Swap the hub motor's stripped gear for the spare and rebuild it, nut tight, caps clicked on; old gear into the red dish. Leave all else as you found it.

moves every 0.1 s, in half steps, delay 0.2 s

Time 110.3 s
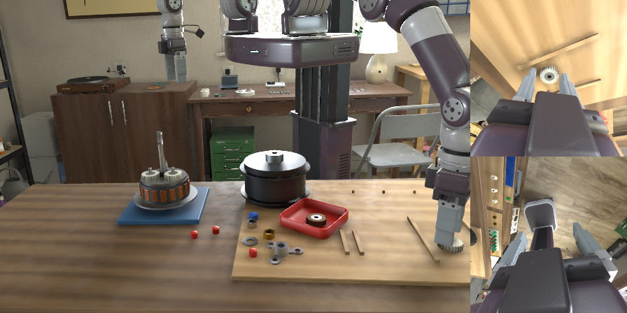C519 R456546573500600500456500590094e476425589 L594599407499600500563500577050e576495456

hold
L501498503
L499498504500500500460
L501498503500500500460
L499498502500500500462
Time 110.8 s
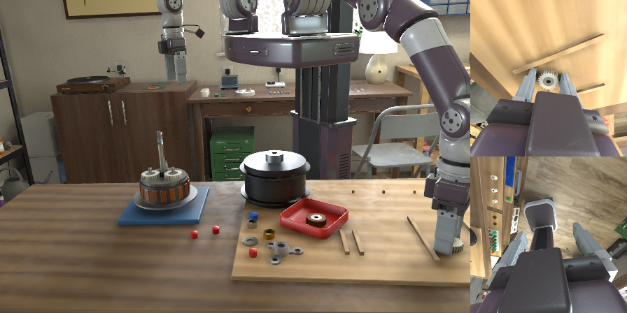C519 R456546573500600500456500590094e476425589 L595602407499600500563500577050e576499456

hold
L499494502
L501482503
L497464505500502500500
L481438511500508500500
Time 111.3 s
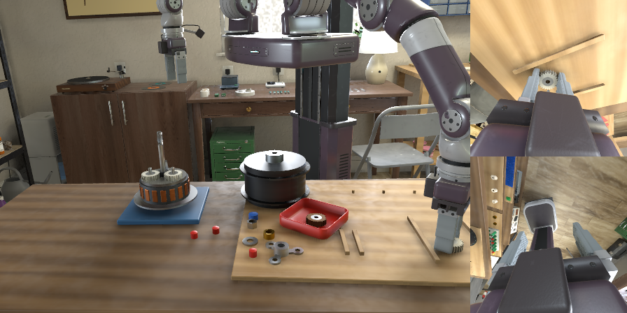C519 R456546573500600500456500590094e476425589 L594602407499600500563500577037e576499456

L462418520500512500500
L441414530501514498500
L426420539503514499500
L415430544503514502500
L410440545503514502500
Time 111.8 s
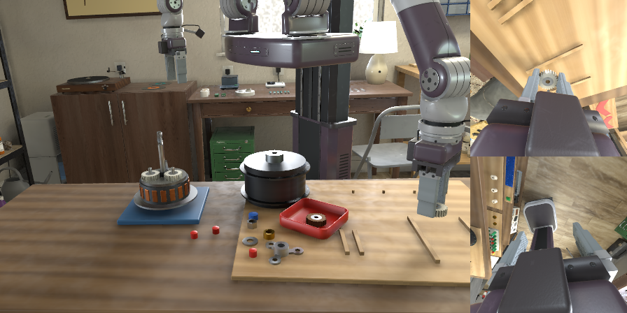C519 R456546573500600500456500590094e476425589 L585584412501600499570500571037e572479457

L407446546502514501500
L406450548502514501500
L405454549503516502500
L402456550503516502500
L402458550502514501500
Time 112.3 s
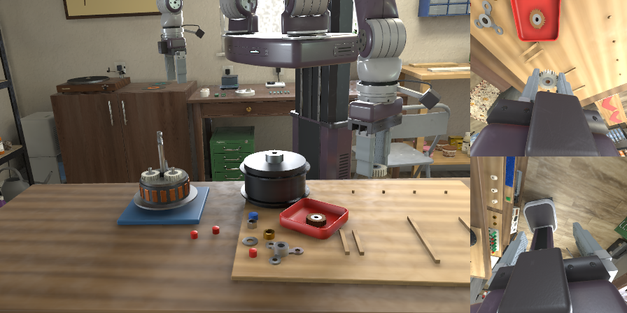C519 R456546573500600500456500590094e476425589 L561570423501600499579500562037e558458464

L402462550502514501500
L402466550501514503500
L401468551501514503500
L398468552502516501500
L398470552502516501500
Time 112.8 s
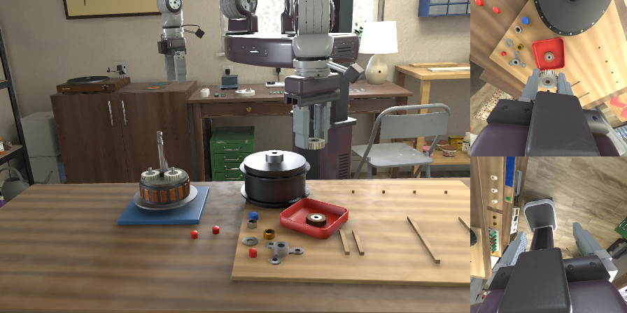C519 R456546573500600500456500590094e476425589 L535560436500600500586500551037e542445473

L398472552502514501500
L398474552503514502500
L398474552502514504500
L398478552501514503500
L398480552502516501500
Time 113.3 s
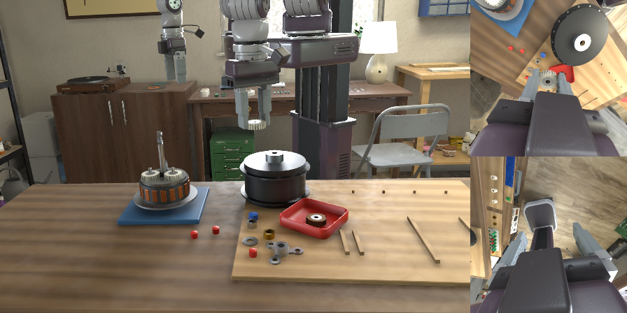C519 R455546573500600500456500590094e476425589 L508553449501600500592499538037e528439483

L396482551502516501500
L396484551502514501500
L396486551501514503500
L398492552501514503500
L399500550501514503500
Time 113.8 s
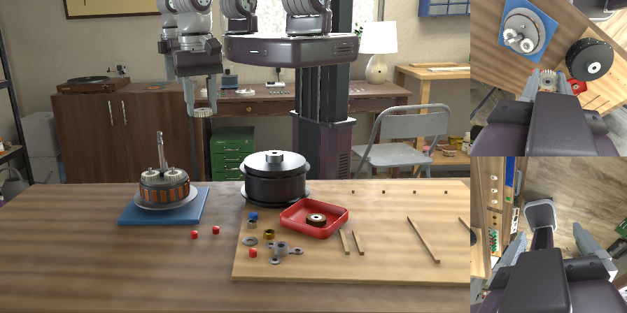C519 R455546573500600500456500590094e476425589 L480548462501600500597499526037e514438492

L415512544502512501500
L437524533501510503500
L466546518501506503500
L488568507
L499588502
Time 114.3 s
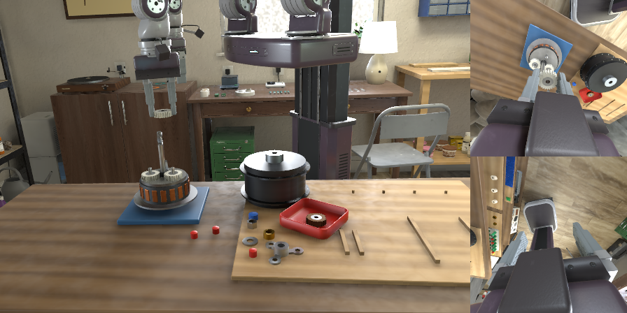C519 R455546573500600500456500590094e477425589 L458552472501600500599499515037e501444497

L500594500
L502576501
L501550503
L501522503
hold
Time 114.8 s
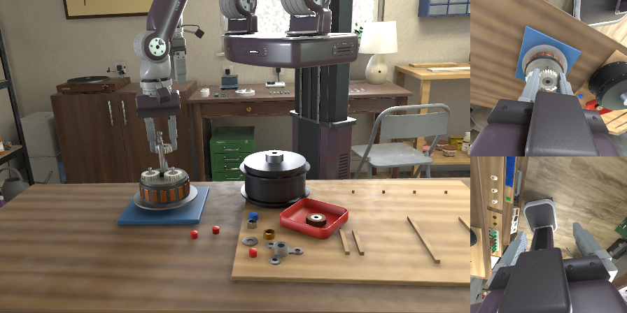C519 R455546573500600500456500590094e477425589 L458573472500600501599499515037e493459494

L502498501
hold
hold
hold
L502504501
L503510499
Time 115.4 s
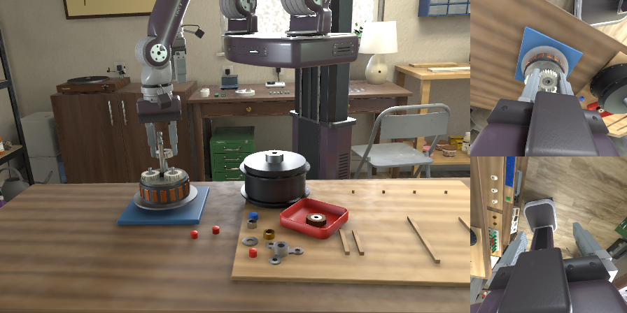C519 R455546573500600500456500590094e477425589 L458575473500600500599500515037e493461493

L503512499
L502514501
L503518502
L502524501
L502528501
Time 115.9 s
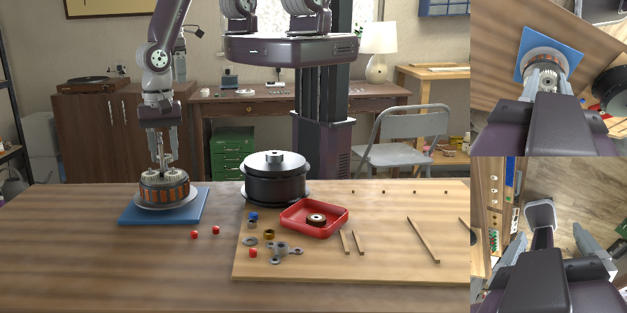C519 R455546573500600500456500590094e477425589 L458578473500600501599500515037e492463493

L502526501
Re497500498 L502514501e502518501
hold
hold
hold
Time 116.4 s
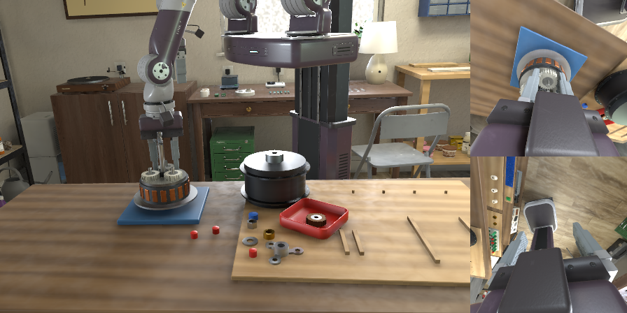C519 R455546573500600500456500590094e476425589 L458584473500600501599500515037e491469492

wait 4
L502498501500500500512
hold
hold
hold
L502490501
L502476501
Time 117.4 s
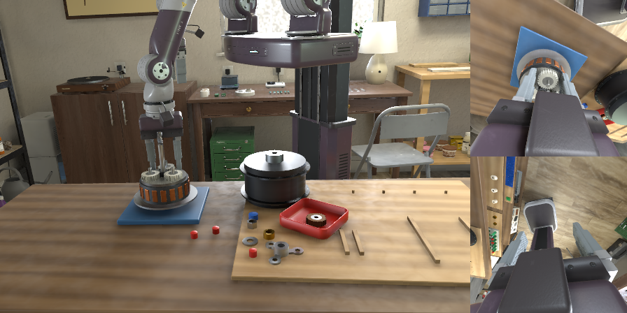C519 R455546573500600500456500590094e476425589 L458584473500600501599500515049e491469492

L502450501
L502420501
L502400501
L502392501
L509402494501494498500
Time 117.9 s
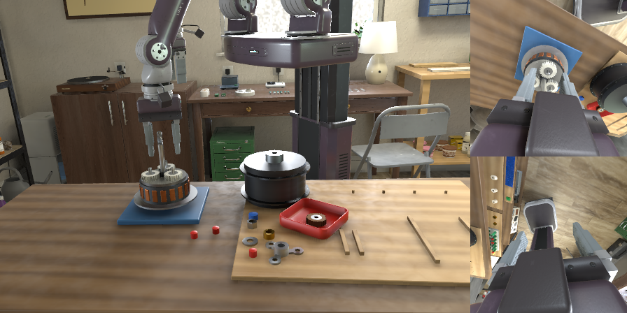C519 R455546573501600500456500590094e476425589 L458572472500600500599500515049e494461494

L522424481501482498500
L538448461501472498491
L557470440501464498500
L569490429500460500500
L573502426500460500500
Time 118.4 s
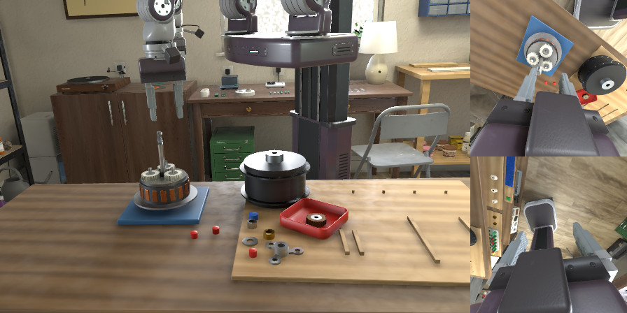C519 R455546573501600500456500590094e476425589 L464551466500600500596500529040e503445495

L575512427501460498500
L572518428499460497500
L569524429498462499500
L569528429498460499500
L571532430498460499500
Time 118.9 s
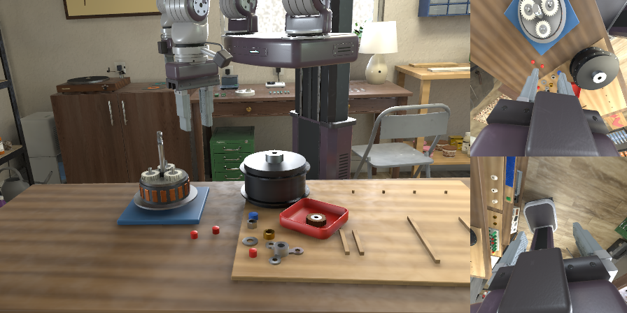C519 R455546573500600500456500590094e476425589 L482554447499600501579500561040e512445484

L570536431498460499500
L567540432498460499500
L564542432498460499500
L565548435498460499500
L563552438497460498500
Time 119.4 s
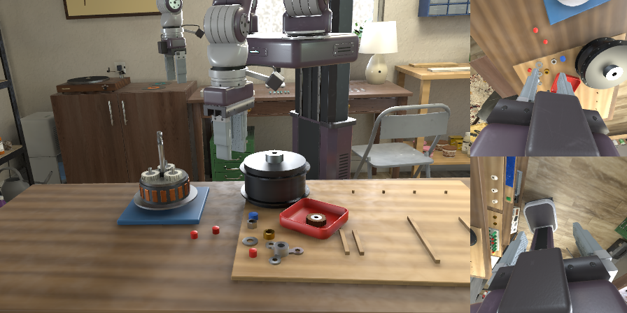C519 R456546573500600500456500590094e476425589 L500564428499600501552499585040e520454471

L559558441497460498500
L555564443497460501500
L549572451497462501500
L541580460498462499500
L528572473498468499500
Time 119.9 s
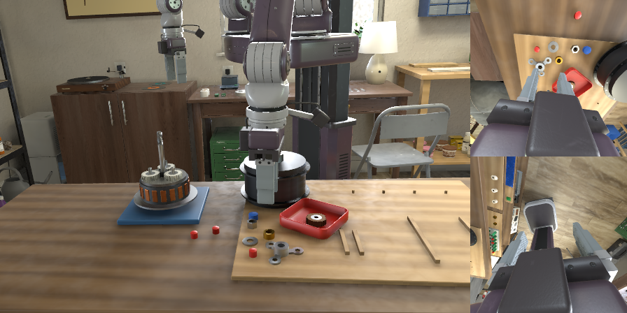C519 R456546573500600500456500590094e476425589 L516579412499600501518499598040e529470459

L516554487496476499500
L508532496496486499500
hold
hold
hold
